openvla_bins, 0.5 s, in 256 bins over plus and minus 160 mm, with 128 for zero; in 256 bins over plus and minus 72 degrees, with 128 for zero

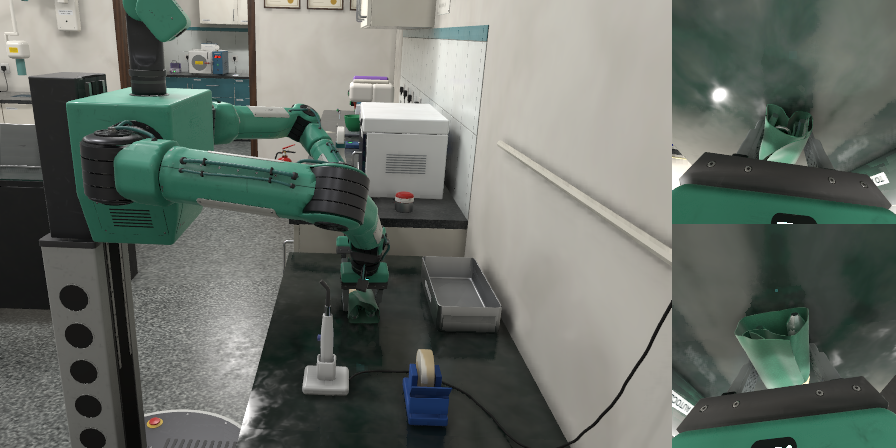R 63 203 1399, -5 82 57, -100 -1 -7, 67. L 57 156 1544, 0 100 -9, 100 1 6, 53. Base. Camera 1421, 3 -95 -32

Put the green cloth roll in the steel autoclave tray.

128 111 122 128 128 128 143 128 111 122 128 128 128 109 128 128 128
